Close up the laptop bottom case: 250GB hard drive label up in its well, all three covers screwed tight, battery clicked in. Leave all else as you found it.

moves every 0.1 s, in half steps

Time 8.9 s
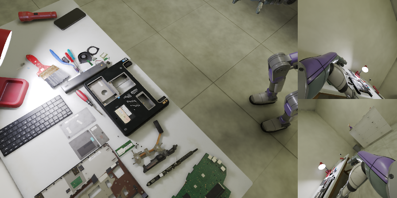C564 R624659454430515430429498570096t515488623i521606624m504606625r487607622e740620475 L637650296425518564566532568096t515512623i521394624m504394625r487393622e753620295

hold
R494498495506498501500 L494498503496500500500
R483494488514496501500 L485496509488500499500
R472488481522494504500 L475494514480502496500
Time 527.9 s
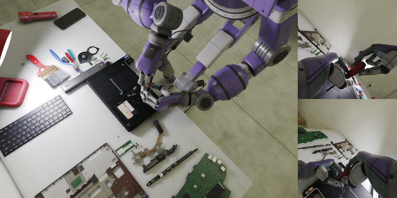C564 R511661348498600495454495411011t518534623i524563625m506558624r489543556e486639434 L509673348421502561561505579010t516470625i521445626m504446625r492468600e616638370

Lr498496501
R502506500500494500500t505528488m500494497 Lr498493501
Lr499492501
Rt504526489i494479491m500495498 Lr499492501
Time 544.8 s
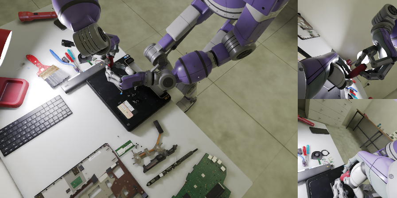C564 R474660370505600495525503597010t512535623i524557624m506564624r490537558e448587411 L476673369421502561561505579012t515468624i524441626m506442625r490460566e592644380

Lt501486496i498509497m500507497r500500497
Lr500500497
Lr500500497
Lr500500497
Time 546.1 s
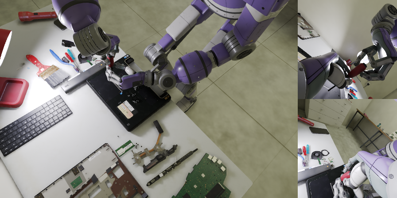C564 R475660370505600495525503597017t512532623i524560624m506568625r490537559e448588411 L476673369421502561561505579008t515466624i523443625m507444625r490458557e592644380

Rt503490500i500510501m500507500r500501504
Rt503491501i500509501m500504500r500502506 Lt500489496m499505498r500499499
Rt502496501m501500501r500502505 Lt500496499i500502500
Rr500502503 Lt501495499i500503500
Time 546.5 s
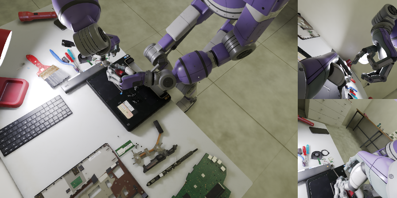C564 R475660370505600495525503597034t515522624i524570625m506572625r490539564e448588411 L476673369421502561561505579000t515458621i523448624m506449623r490457555e592644380

Ri500501500r500501502 Li500503499
Lt501494498i500504498m500502499
Li499505499m500503500
Li499504499
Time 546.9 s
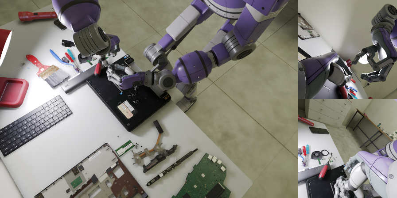C564 R475660370505600495525503597034t515522624i524571625m507572626r490540566e448588411 L476673369421502561561505579000t516457622i523448624m506449623r490457555e592644380

Lt499503502i500501501m501500502r500503511
Lt499502503i501501501m500500502
hold
Lt500497501
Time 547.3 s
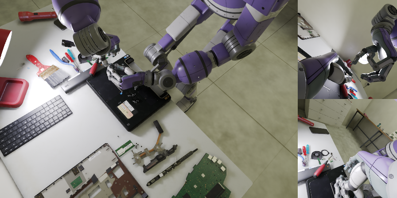C564 R475660370505600495525503597034t515522624i524571625m507572626r490540566e448588411 L476673369421502561561505579000t515460625i524449626m506449625r490460566e592644380

Lt500496499i499503499m500503499r500499500
Lt501491497i498505498m500505498r500500497
Lt500495498i499503499m500503499
Lt500497499m500502499r500500497
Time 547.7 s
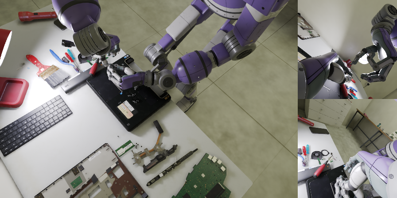C564 R475660370505600495525503597034t515522624i524571625m507572626r490540566e448588411 L476673369421502561561505579000t515458624i523450625m506450625r490460564e592644380

Lm500501499r500500497
Lr500499498
hold
Lm500502499
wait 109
R496500504500506500500t500499500i500502500m500501499 L522500484
R491500505500514500500 L544498464498502500500t500502499i500497500m500497500r500500501
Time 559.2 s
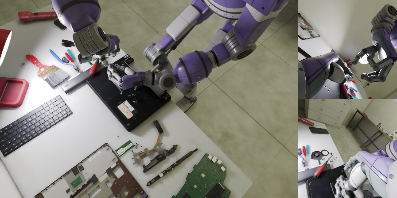C564 R474660370504600495526503596034t515522624i524571625m507572625r490540566e447588412 L477673368421502561561505579000t515458624i524450626m506450625r490459561e593644379

R487502509500522500500m500501500 L557496449488506499500t500512501i501486502m500487501r500501503
R485502509502528500500 L556492447478512498500t500519500i502479501m501481501r500501504e553494437
R483504510502530500500 L543492452470514499500t500517500i500482499m500482500r500501504e543494432
R485502509502530500500 L530492459466516499500r500500502
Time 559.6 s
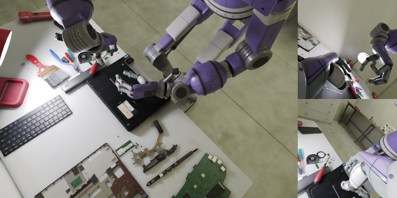C564 R471661372503600495544503590036t514522624i524573625m507573625r490540566e446588416 L489672358425512565566515573028t515475625i525431626m507432626r490460565e603643368

R483502510502528500500e492496521 L524492464466516499500
R483502510502528500500 L522492466466516499500
R483502510502530500500 L521492468466516497500
R485502511502530498500 L521494470464516496500
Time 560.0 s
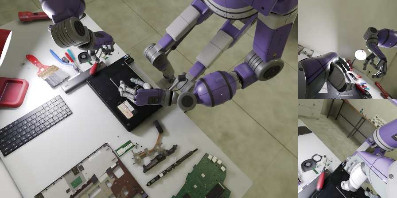C564 R468661374502600496562501578036t514522624i524573625m507573625r490540566e444588421 L494671350434531568575531559036t515478624i524428625m507428625r490460566e608640355

R485502509502530500500 L519494472464516496500
R483504508502530500500 L519494474464516496500
R483504510502528500500 L517492476464514494500
R485504511502528500500 L516494480464514494500
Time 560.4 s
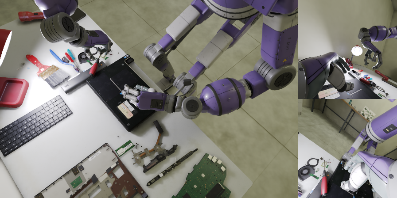C564 R465662376502600497576500565036t514522624i524573625m507573625r490540566e443589427 L498671345441548565581541542036t515479624i524428625m507428625r490460566e612636344

R487504509502528500500 L514494479464514494500
R485504509502530500500e496496524 L514492479464512494500
R485506509502530500500 L514492481465512492500
R485506509500530500500 L514494483465512492500e511464447
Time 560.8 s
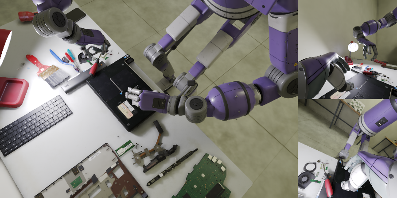C564 R461663378501600499590499544036t514521624i524573625m507573625r490540566e443589432 L501670340451569553586546520036t515479624i524428625m507428625r490460566e615630334

R487510509500528500500 L512494483464512494500e509464449
R487512509502528500500 L512496485464512494500
R489514507502528500500 L512496485465512492500
R489514507500530500500 L511494487465512492500
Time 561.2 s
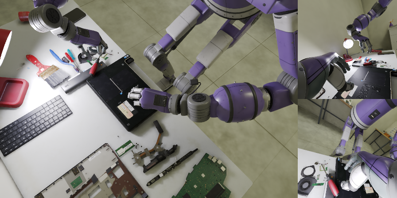C564 R459665380501600500596499527036t514521624i524573625m507573625r490540566e443590437 L504669336458582539589545503036t515479624i524428625m507428625r490460566e616623324

R489518505500530500500 L511494487465512492500
R491522505500530500500 L511496487463512492500
R494530503500528500500 L511498487465510492500
R498536504500528500500 L511496487465510492500
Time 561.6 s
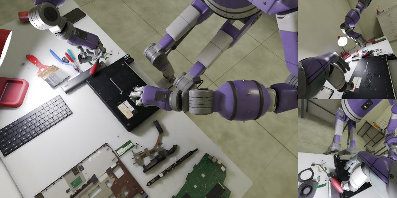C564 R457670381501600500600499502036t514521624i524573625m507573625r490540566e443592442 L507669332465592516591537482036t515479624i524428625m507428625r490460566e617619319

R498538500500530500500e505512513 L511496487463512492500
R500538500500528500500e505510511 L511498489463512492500
R500534500500524500500 L511498489465510492500
R500528502500518500500 L511498489465510492500
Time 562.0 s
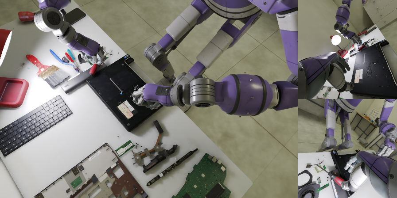C564 R457678381501600500598499482036t514521624i524573625m507573625r490540566e445595444 L510668329471595494590525466036t515479624i524428625m507428625r490460566e618618320

R500516500500512500500 L513500487463512492500
R500508500 L511500489465512492500
L509500491470510495500
L507498493476506496500
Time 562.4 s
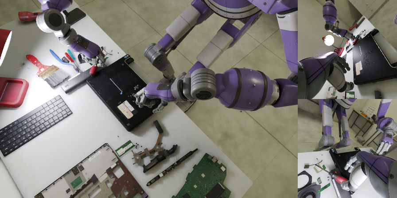C564 R456681381501600500597499477036t514521624i524573625m507573625r490540566e445597444 L512668326474593474588512455036t515479624i524428625m507428625r490460566e618618320

L506500497484504496500
L502500498
hold
hold
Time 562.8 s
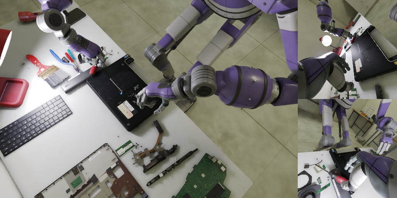C564 R456681381501600500597499477036t514521624i524573625m507573625r490540566e445596444 L513668325475590466587506452036t515479624i524428625m507428625r490460566e618619321

hold
R500506500500502502500t501502500m500499500
R500514500t501508499i499497500m500496499r500500499
R500522502t501502500i499500500m500499500r501500500
R500526502t500498500i500499500r500500501
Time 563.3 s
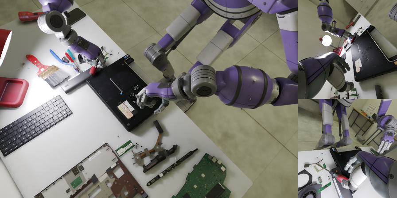C564 R456683381500600500597500476029t515526624i523571625m507570625r490540565e446598444 L513668325475591466587506452036t515479624i524428625m507428625r490460566e618619321

R500530502r500500501
R500528500500500502500
R500524500
R500518500
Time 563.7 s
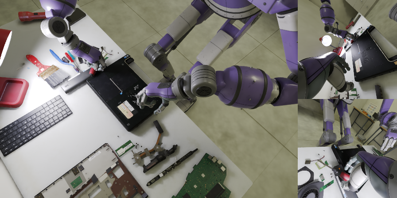C564 R456689382500600500597500476034t515522624i524571625m507571625r490540566e447601443 L513668325475591466587506452036t515479624i524428625m507428625r490460566e618619321

R500510500
R500504500
R500502500
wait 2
Rt500504500i500496500m500495500
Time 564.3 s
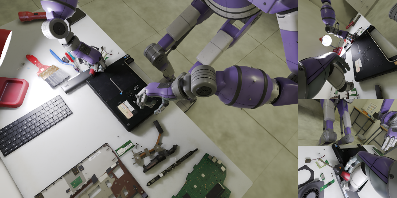C564 R456690382500600500597500476034t515522624i524571625m507571625r490540566e447602442 L513668325475591466587506452036t515479624i524428625m507428625r490460566e618619321

hold
R500502500t500504500i500496500
Rt500503500i500496500m500495500
Rt500503500i500496500m500495500
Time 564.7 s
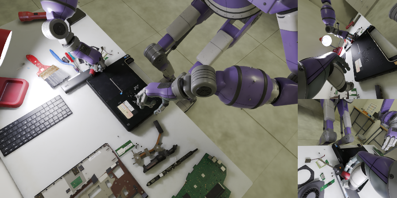C564 R456690382500600500597500476023t515527624i524565625m507565625r490540566e447602442 L513668325475591466587506452036t515479624i524428625m507428625r490460566e618619321

Rt500503500i500496500m500495500
Rt500503500i500496500m499500500
Rt500499500i500496500m500501500
Ri500498500
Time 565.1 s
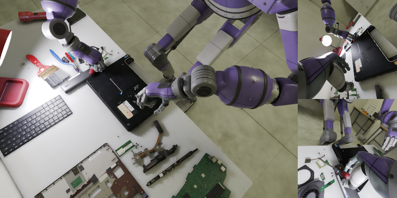C564 R456690381500600500597500476021t515527624i524562625m506564626r490540566e447602442 L513668325475591466587506452036t515479624i524428625m507428625r490460566e618619321

Rt500508498i499498499m500495498r500500499
Rt501517496i498495498m499491497r500500497
Rt502522494i498491497m499489496
Rr500500497
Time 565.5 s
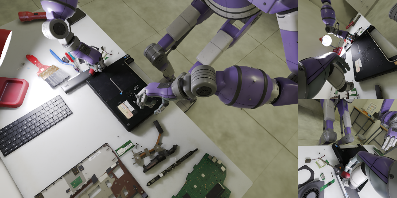C564 R456690382500600500597500476017t515530624i523561625m506562625r490540564e447602442 L513668325475591466587506452036t515479624i524428625m507428625r490460566e618619321

Ri499490497m500489496r500500497
Rr500500497
Rt501520493r500500497
Rr500501497
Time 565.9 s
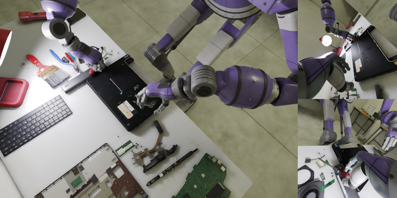C564 R456690381500600500597500476016t515530624i523561625m506561625r490540560e447602442 L513668325475591466587506452036t515479624i524428625m507428625r490460566e618619321

R500496500
R500488500r500501498
R500480500
R500474500r500501498
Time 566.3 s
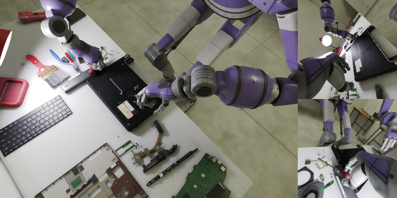C564 R456688382500600500597500476016t515530624i524561625m506561625r490541558e447601443 L513668325475591466587506452036t515479624i524428625m507428625r490460566e618619321

R500472500e491480507
R498476500
R500484500
hold
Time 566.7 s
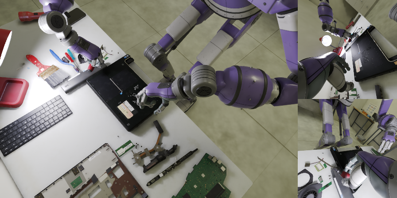C564 R456683382499600500597501476016t515530624i524561625m506561625r490542556e445597444 L513668325475591466587506452036t515479624i524428625m507428625r490460566e618619321

R500496500
hold
hold
hold
R499498494500508500500
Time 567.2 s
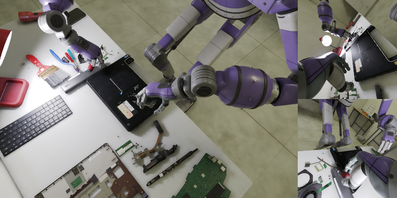C564 R456683382500600500597500476016t515530624i524561625m506561625r490542556e445597445 L513668325475591466587506452036t515479624i524428625m507428625r490460566e618619321

R499496488500520502500
R498494482502530504500
R496494480501536506500
R496492478501536506500
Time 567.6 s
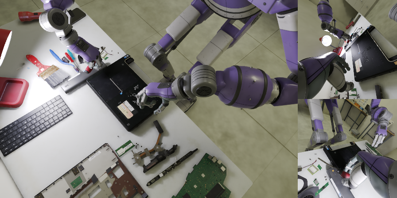C564 R456682379498600501592503461016t515530624i524561625m506561625r490542556e445597447 L513668325475591466587506452036t515479624i524428625m507428625r490460566e618619321

R498492478501538506500
R496492476501538506500e493484505
R496492478501538506500
R496490476501538506500
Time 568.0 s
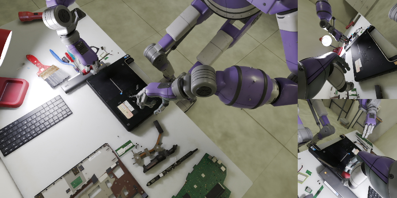C564 R455680374493600504577507437016t515530624i524561625m506561625r490542556e444594448 L513668325475591466587506452036t515479624i524428625m507428625r490460566e618619320

R496492476502538504500
R496494476502538504500
R496494478500538504500
R496494478500538504500
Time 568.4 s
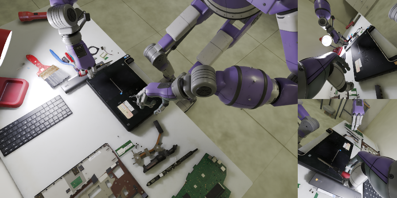C564 R454679369491599507557511418016t515530624i524561625m506561625r490542556e444592448 L513668325475591466587506452036t515479624i524428625m507428625r490460566e618619320

R496496478500538504500
R496498478500538504500
R496498476498540502500
R496500478498540502500
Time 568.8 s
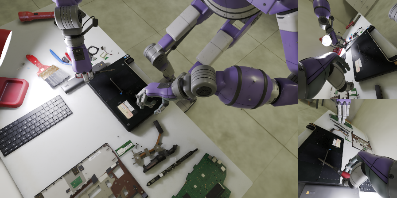C564 R453678363491599509528512405016t515530624i524561625m506561625r490542556e444592446 L513668325475591466587506452036t515479624i524428625m507428625r490460566e618619320

R494502477498538502500
R494502477496538502500e507518495
R494504477496540500500
R496504478494538499500
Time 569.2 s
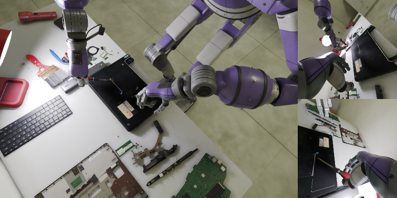C564 R452679358494599510500510400016t515530624i524561625m506561625r490542556e445597445 L513668325475591466587506452036t515479624i524428625m507428625r490460566e618619320

R494506477494538499500
R494506477494538499500t500520493i499492497r500501500
R496508480494538499500
R496508480494538499500
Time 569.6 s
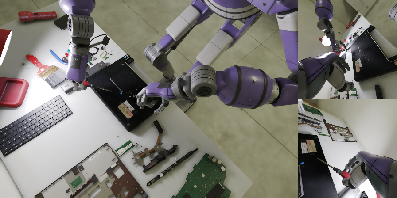C564 R451680354497600507472506404016t514530624i524560625m506562625r490543556e448604444 L513668325475591466587506452036t515479624i524428625m507428625r490460566e618619320

R496508478494538499500
R496508478492538499500
R496512480492538499500
R494522479494538499500e521530474
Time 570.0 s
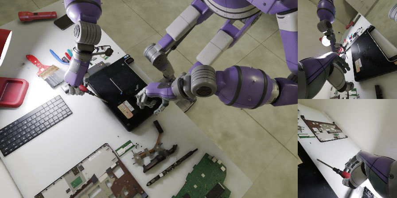C564 R450682349499600502446501416016t514530624i524560625m507562625r490543556e452611440 L513668325475591466587506452036t515479624i524428625m507428625r490460566e618619320

R496532480494536499500
R497546486496524502500
R501556494
R500542498
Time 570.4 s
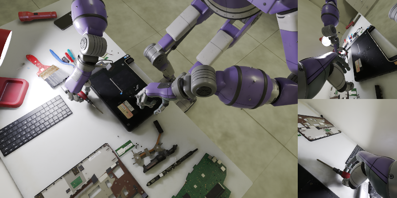C564 R449691346500600500432499427016t514530624i524560625m507562625r490543556e458618435 L513668325475591466587506452036t515479624i524428625m507428625r490460566e618619321

R500520500500500500500
hold
hold
hold
R500502500t502520493i499493498m499489495
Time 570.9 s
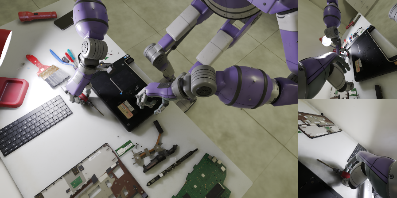C564 R449694346500600500432499427016t514530624i524560625m507562625r490543556e458619435 L513668325475591466587506452036t515479624i524428625m507428625r490460566e618619321

R500504500
R500506500
R500506500
R500508500
